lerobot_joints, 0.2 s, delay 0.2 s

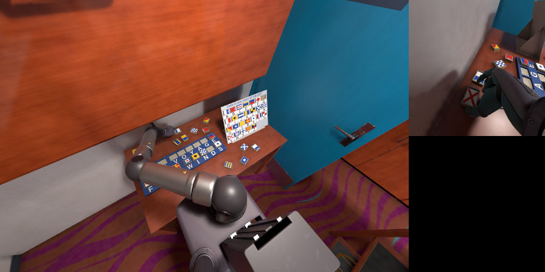R joints -43 97 -63 58 34 39 111, 722 49 51, 41 3 -91, 6 -100 0, 47, tips 15 5 125, 15 89 125, 6 44 74, -10 40 66, -21 39 60. Torso joints 765. Base. Camera 8 120 901, 52 -29 -81, -48 -88 0
{"j1.pos": -42.9, "j2.pos": 97.3, "j3.pos": -62.5, "j4.pos": 58.3, "j5.pos": 33.7, "j6.pos": 38.6, "j7.pos": 111.4, "grip.pos": 49, "thumb_x.pos": 14.8, "thumb_y.pos": 4.6, "thumb_z.pos": 124.6, "index_x.pos": 15.0, "index_y.pos": 88.9, "index_z.pos": 125.4, "middle_x.pos": 6.3, "middle_y.pos": 43.6, "middle_z.pos": 74.3, "ring_x.pos": -9.7, "ring_y.pos": 40.0, "ring_z.pos": 66.2, "little_x.pos": -21.5, "little_y.pos": 38.6, "little_z.pos": 59.7, "t1.pos": 764.6, "forward.pos": 0.0, "left.pos": 0.0, "turn_left.pos": 0.0}

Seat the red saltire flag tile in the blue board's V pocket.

{"j1.pos": -41.8, "j2.pos": 97.5, "j3.pos": -62.6, "j4.pos": 56.5, "j5.pos": 33.5, "j6.pos": 39.4, "j7.pos": 111.3, "grip.pos": 48, "thumb_x.pos": 14.8, "thumb_y.pos": 4.6, "thumb_z.pos": 124.6, "index_x.pos": 15.4, "index_y.pos": 89.5, "index_z.pos": 125.3, "middle_x.pos": 6.3, "middle_y.pos": 43.7, "middle_z.pos": 73.7, "ring_x.pos": -9.7, "ring_y.pos": 40.0, "ring_z.pos": 65.9, "little_x.pos": -21.3, "little_y.pos": 38.6, "little_z.pos": 59.7, "t1.pos": 764.6, "forward.pos": 0.0, "left.pos": 0.0, "turn_left.pos": 0.0}
